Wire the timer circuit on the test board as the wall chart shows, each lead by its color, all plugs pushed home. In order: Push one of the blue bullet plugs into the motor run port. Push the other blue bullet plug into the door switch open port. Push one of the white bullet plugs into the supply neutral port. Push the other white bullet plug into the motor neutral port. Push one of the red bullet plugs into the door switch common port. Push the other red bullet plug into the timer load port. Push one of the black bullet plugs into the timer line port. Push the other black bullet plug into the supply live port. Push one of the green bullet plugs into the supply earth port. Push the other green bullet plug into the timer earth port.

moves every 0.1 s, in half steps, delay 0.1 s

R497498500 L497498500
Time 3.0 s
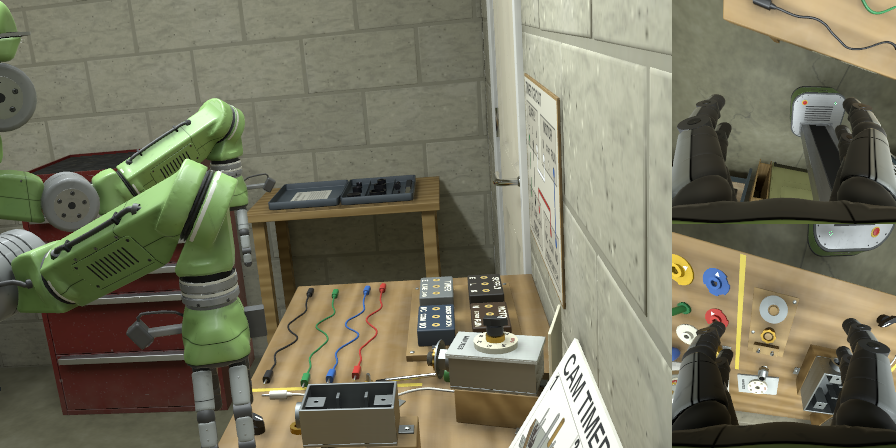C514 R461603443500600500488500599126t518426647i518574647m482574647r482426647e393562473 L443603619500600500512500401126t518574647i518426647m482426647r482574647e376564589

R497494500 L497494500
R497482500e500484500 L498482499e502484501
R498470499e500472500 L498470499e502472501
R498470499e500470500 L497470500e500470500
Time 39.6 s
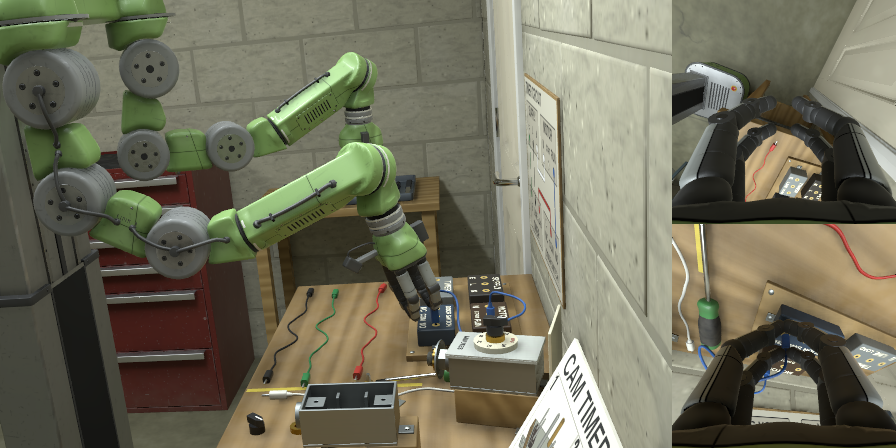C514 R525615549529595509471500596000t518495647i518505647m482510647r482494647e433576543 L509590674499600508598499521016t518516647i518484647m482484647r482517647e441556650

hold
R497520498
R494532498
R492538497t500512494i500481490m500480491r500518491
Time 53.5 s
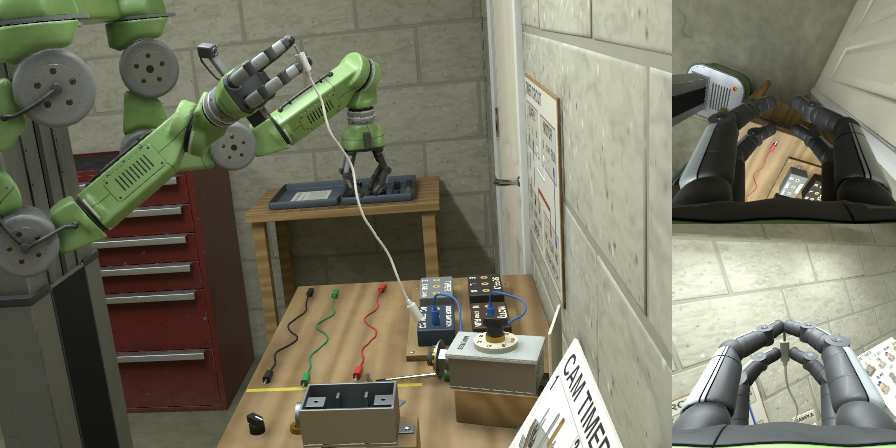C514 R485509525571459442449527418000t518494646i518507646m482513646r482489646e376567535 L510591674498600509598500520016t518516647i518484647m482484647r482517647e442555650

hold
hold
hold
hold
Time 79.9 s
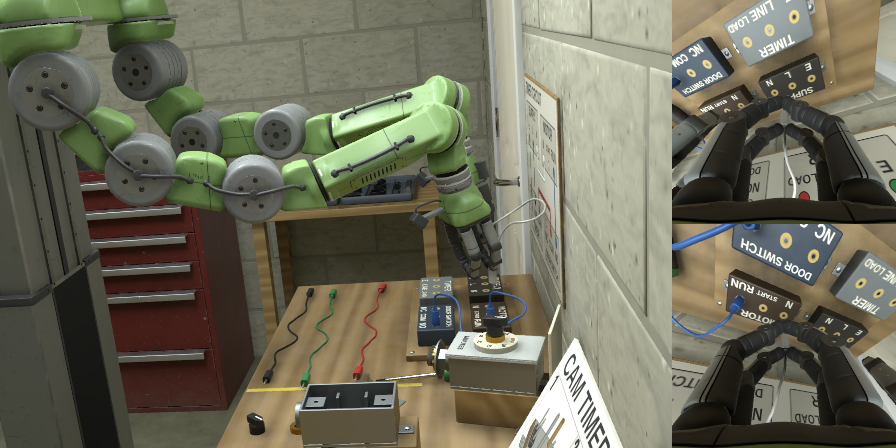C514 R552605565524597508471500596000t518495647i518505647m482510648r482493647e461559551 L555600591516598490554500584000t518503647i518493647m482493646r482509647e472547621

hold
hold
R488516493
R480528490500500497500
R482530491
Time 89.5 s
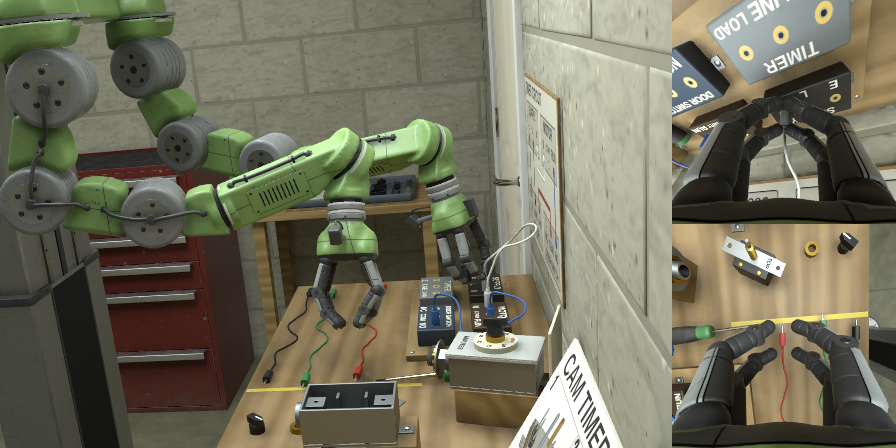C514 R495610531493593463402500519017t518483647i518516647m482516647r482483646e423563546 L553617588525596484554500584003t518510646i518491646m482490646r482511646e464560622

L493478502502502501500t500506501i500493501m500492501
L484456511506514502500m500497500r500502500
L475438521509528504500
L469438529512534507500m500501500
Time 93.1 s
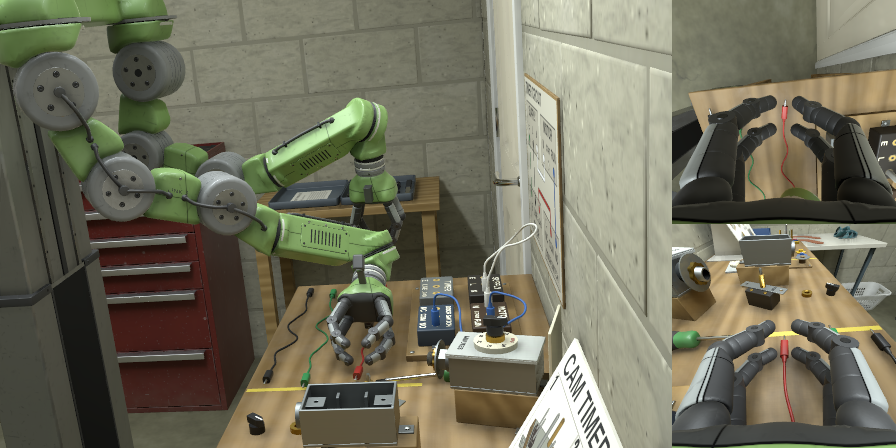C514 R497626536481534408402500520017t518483647i518516647m482516647r482483646e447567566 L513609633504599517596501473016t518516647i518484647m482484646r482516646e438570635

R498512499500502500500
R498504499
L496498499
hold
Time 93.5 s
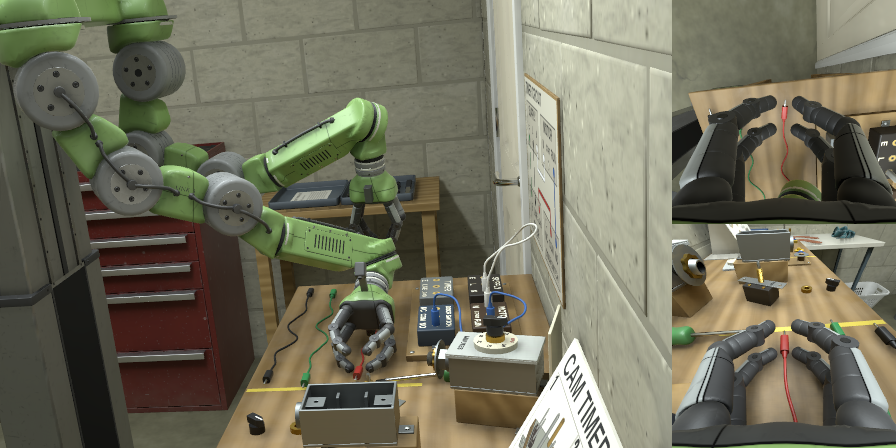C514 R497628536480533408402500521017t518483647i518516647m482517647r482483646e449568567 L513609633504599517596501473016t518516647i518484647m482484646r482516646e438570635

Rt500503500i500496500m500497500r500502501
Rt500506500i500494500m500495500r500504501
hold
Rt500506500i500494500m500493500r500506500
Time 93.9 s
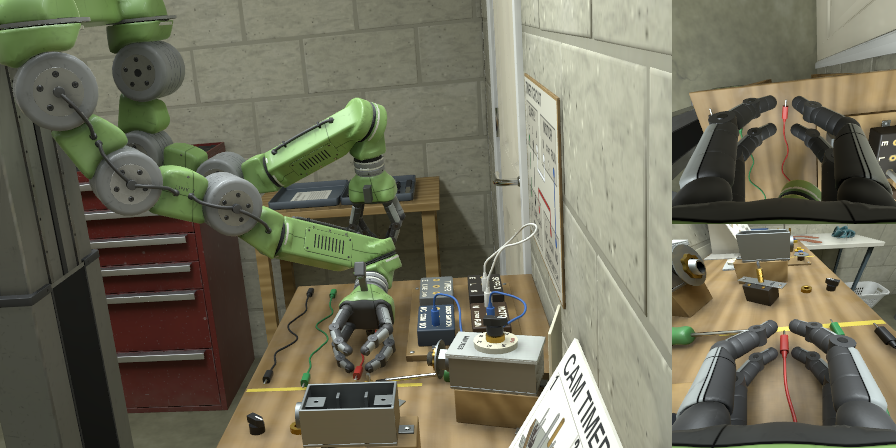C514 R497628536480534408402500521007t518488647i518512647m482515647r482485647e449568567 L513609633504599517596501473016t518516647i518484647m482484646r482516646e438570635

R497502498t500506499i500494499m500493499r500507499
Rt500505500i500494500m500494500r500507499e492510497
R494500498503500500500t500505500m500493499r500508499
R494490495515502496500t500501499i500497499m500495498r500506498
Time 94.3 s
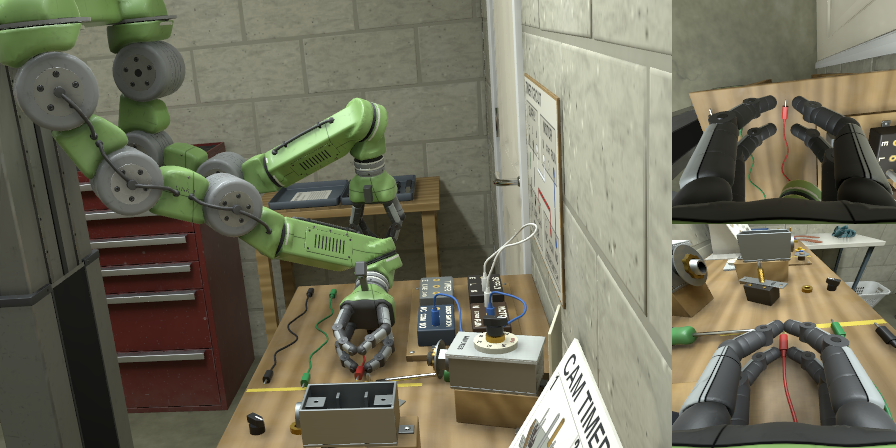C514 R497628536480534408402500521000t518493647i518507648m482510648r482489648e448568567 L513609633504599517596501473016t518516647i518484647m482484646r482516646e438570635

R493476492528502493500t500506497i500490495m500489495r500511495e452514467
R495470494534502491500t500507497i500489495m500489495r500511495e450512463 Le503508500
R495472496536502489500t500509496i500487494m500486494r500514494e461504469
R497478500534502491500t500510496i500486494m500485494r500515494
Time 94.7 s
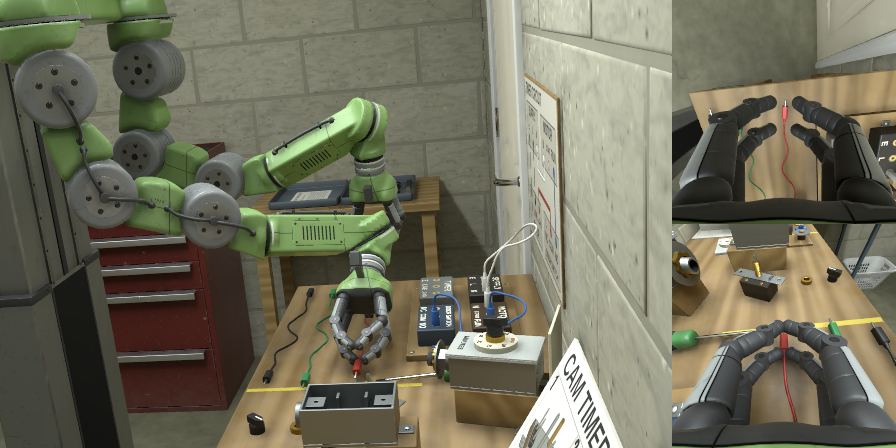C514 R497624536482555419403501523000t518494647i518506647m482508647r482491647e438570560 L513609633504599517596501473016t518516647i518484647m482484646r482516646e438570635

R498482503534504491500t500510495i500485493m500484493r500516493
R496486505534504491500t500511495i500483492m500483492r500517492
R499486504534502491500t500512494i500482491m500482491r500518491 L498500499501500498500
R499488504534502491500t500513494i500481490m500481490r500519490 L498504493514500495500
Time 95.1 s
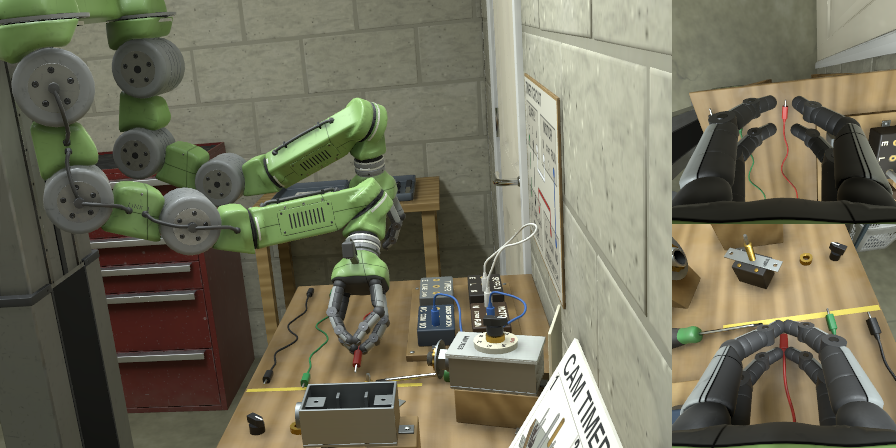C514 R497621537485575436403502525000t518495646i518505647m482508647r482491647e432571555 L513609633504598517596500473016t518516647i518484647m482484646r482516646e438570635

R496488505534502491500i500480490m500479490r500521490 L494510488528500493500
R496490505534502491500t500514493i500479489m500478489r500521489 L495510484534500491500
R498490506536502492500 L495512484536500489500
R498490506536504492500m500479489 L495512484534500488500
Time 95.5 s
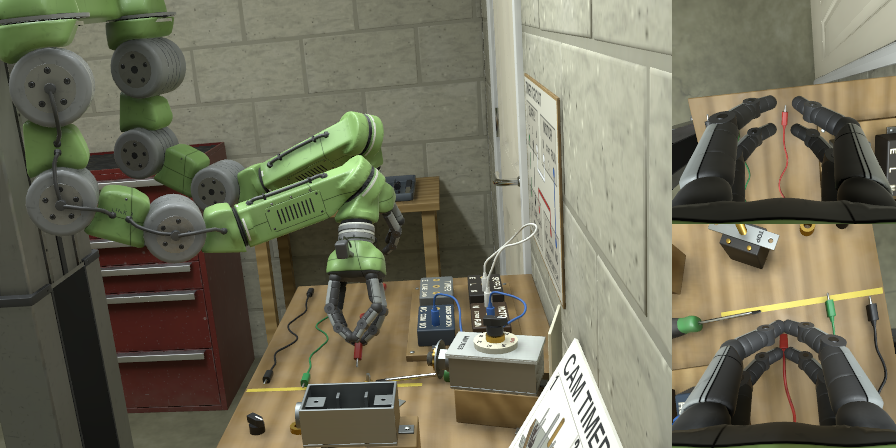C514 R497619539490590457404502527000t518495646i518505647m482507647r482491647e428572550 L513611631510592538596501473016t518516647i518484647m482484646r482516646e436574631

R498490506534504491500 L495514486534500491500
R497492508534502491500 L495516486534500491500
R498492509534502491500 L495516484536502489500
R498494509534502491500 L495516484536502489500
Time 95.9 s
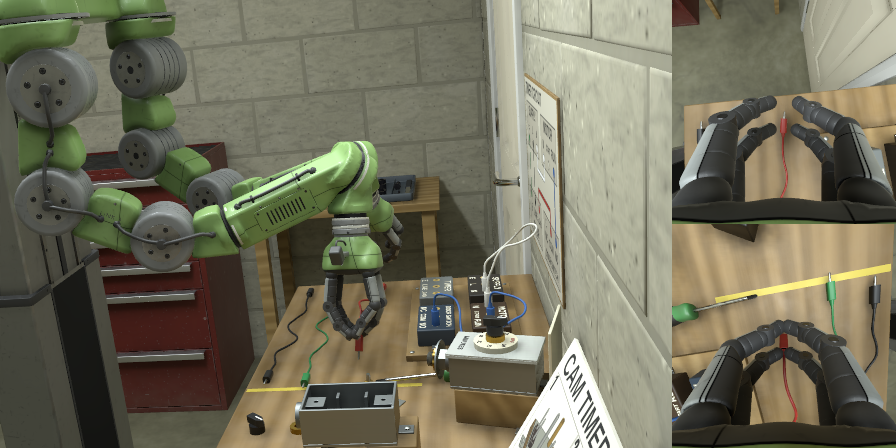C514 R497618542496598481404502529000t518495646i518505647m482507647r482491647e425574546 L512614628517578560596500473016t518516647i518484647m482484646r482516646e435577627

R498494506534502491500 L494516485533500489500
R498492506534502491500 L495520486533500489500
R498494509533502492500 L495520486534500491500
R500496507522502494500 L495524486534500491500
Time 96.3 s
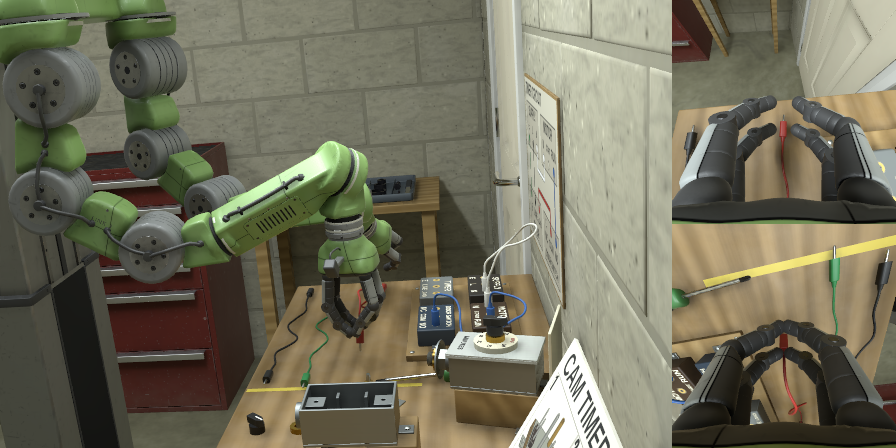C514 R497617544503600506405501531000t518495646i518505647m482507647r482491647e422577542 L512618626522560577596500473016t518516647i518484647m482484646r482516646e435579622

L495526486533500489500
L495530486533502489500
L494528488532502491500
L495518494519500494500
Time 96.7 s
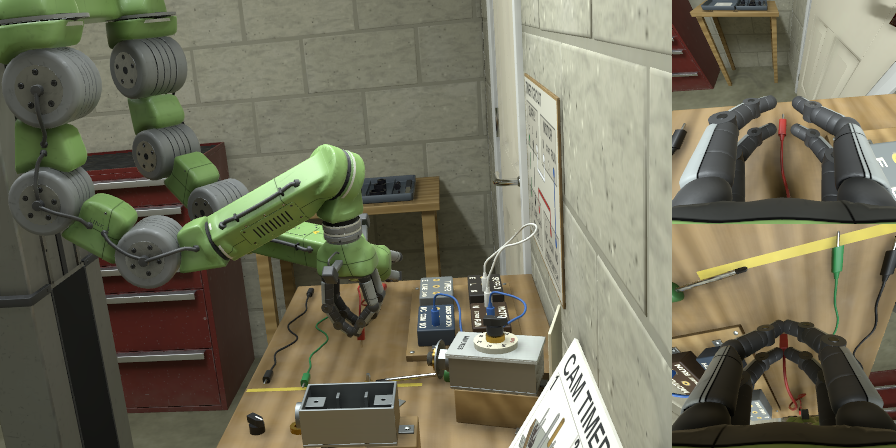C514 R497617544504599510405501531000t518495646i518505647m482507647r482491647e421578542 L511623623525537589596500473016t518516647i518484647m482484646r482516646e438580615

R497498500 L497504498507500498500
hold
hold
hold
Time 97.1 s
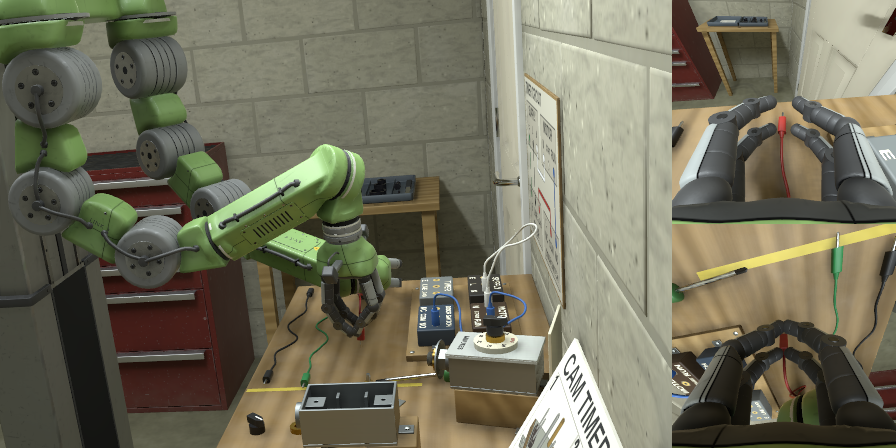C514 R497617544504599510405501531000t518495646i518505647m482507647r482491647e421578542 L511624623526534590596500473016t518516647i518484647m482484646r482516646e439580614

hold
R500498503 L500500503
L502500504
L499500504
hold
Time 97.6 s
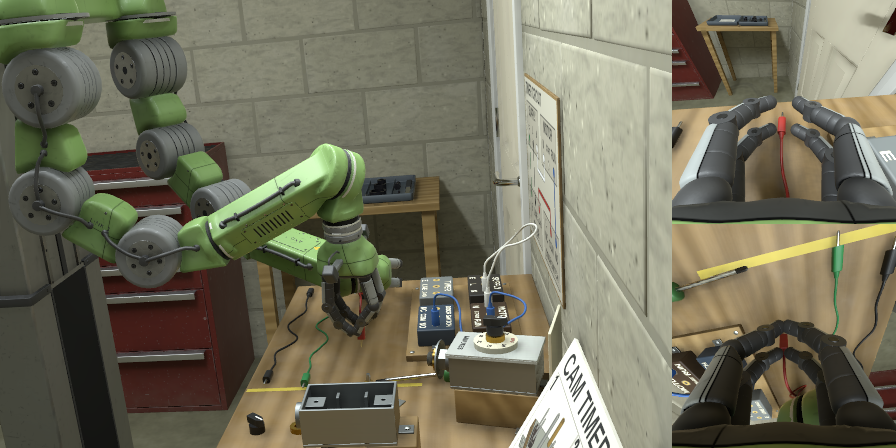C514 R498617544504599510405501531000t518495646i518505647m482507647r482491647e422578542 L512624623526534590596500473016t518516647i518484647m482484646r482516646e439580614

hold
hold
R498498496 L496512502500502500500e496510502
R497500490 L493524502500504500500
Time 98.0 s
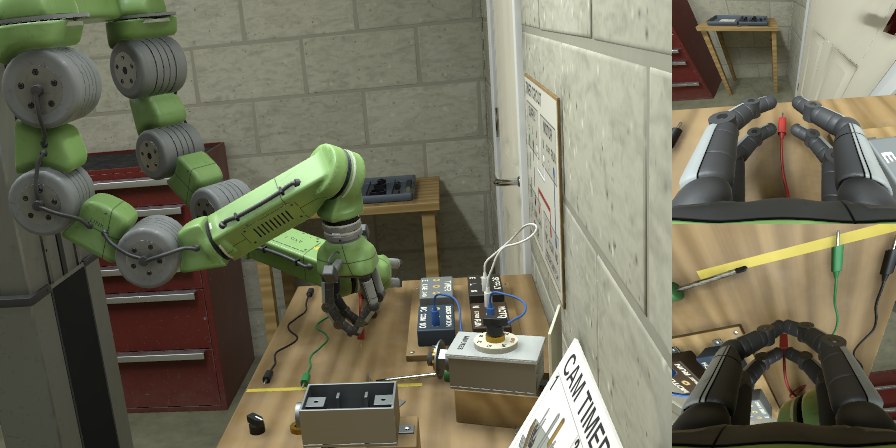C514 R498617544504599510405501531000t518495646i518505647m482507647r482491647e422578542 L511625623526534590596500472016t518516647i518484647m482484646r482516646e439580615

R497500488 L492522504
R497498488 L496512502
hold
hold
